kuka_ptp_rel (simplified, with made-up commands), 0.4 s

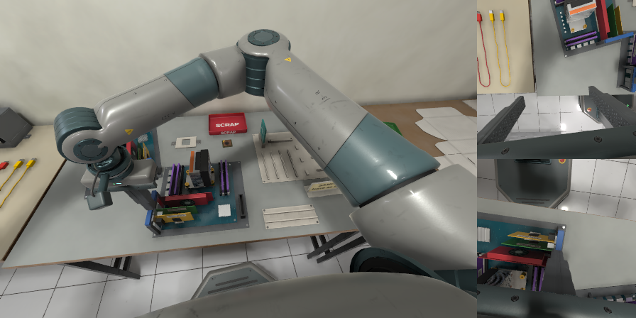R joints 95 -9 -94 106 -86 84 -59, 376 183 105, 0 0 -100, 10 99 0, 0. L joints -3 116 14 114 -62 89 -151, 426 492 306, 0 0 -100, 3 -100 0, 128. Torso joints 627. Base. Head -12 52. Camera 128 -12 566, 60 -13 -79, -20 -98 0

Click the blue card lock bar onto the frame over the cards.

R: PTP_REL {A1 -1.47, A2 -0.28, A3 -1.60, A4 -0.61, A5 -1.56, A6 -0.88, A7 -0.26}
R: GRIP(0.1)
L: PTP_REL {A1 -0.48, A2 0.05, A3 0.07, A4 -0.48, A5 -0.01, A6 -0.10, A7 -0.39}
